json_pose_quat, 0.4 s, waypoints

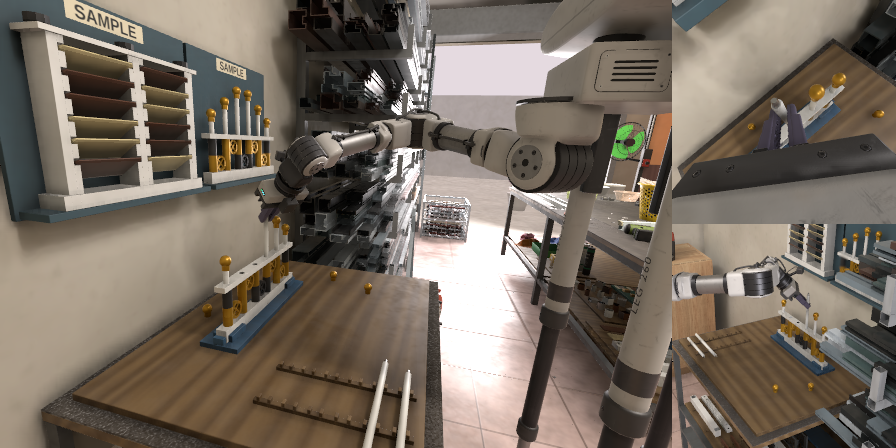R 826 -56 258, 61 -36 -71, -51 -86 0, 11. Base. Camera 448 700 447, 24 -94 -24, -96 -26 4
{"arm": {"position": [0.826, -0.056, 0.258], "rotation": [0.102, 0.891, -0.245, 0.368], "gripper": 0.011}, "base": [0.000, 0.000, 0.000]}

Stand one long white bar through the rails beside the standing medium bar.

{"arm": {"position": [0.826, -0.056, 0.220], "gripper": 0.000}}
